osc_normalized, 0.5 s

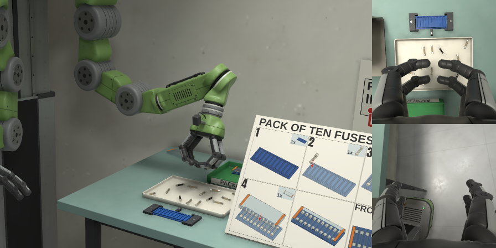R 321 -320 56, 53 20 -82, 15 -98 -13, 126, tips 18 -74 147, 18 74 147, -18 74 147, -18 -74 147. L 534 161 86, 5 -39 -92, -99 -13 0, 13, tips 18 14 131, 18 -15 131, -18 -15 131, -18 15 131. Base. Camera 1387 -953 590, -61 75 -26, 77 64 4

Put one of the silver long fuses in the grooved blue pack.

[0.000, 0.000, 0.000, 0.000, 0.000, 0.000, -1.00, 0.000, 0.000, 0.000, 0.000, 0.000, 0.000, 0.000, 0.000, 0.000, 0.000, 0.000, 0.000, 0.027, -0.005, -0.265, 0.023, 0.025, -0.014, 0.79, 0.000, 0.000, 0.000, 0.000, 0.000, 0.000, 0.000, 0.000, 0.000, 0.000, 0.000, 0.000, 0.000, 0.000, 0.000]
